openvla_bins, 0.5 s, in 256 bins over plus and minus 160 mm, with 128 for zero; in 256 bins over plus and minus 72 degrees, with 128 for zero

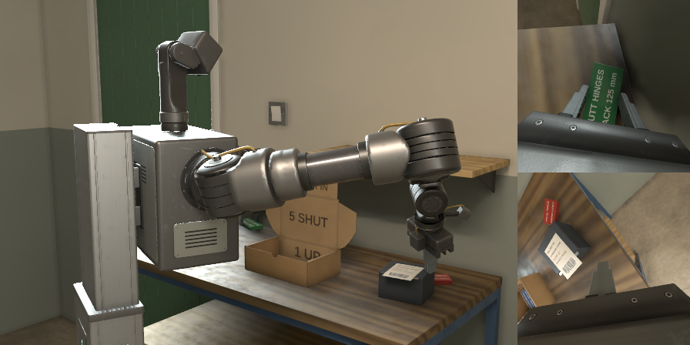R 408 224 1434, 17 84 51, 41 41 -81, 0. L -39 185 2325, -18 75 63, 91 -12 40, 55. Base. Camera 598, -1 -99 -17

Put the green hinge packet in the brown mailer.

128 128 128 128 128 128 0 102 116 60 110 150 133 109 128 128 128
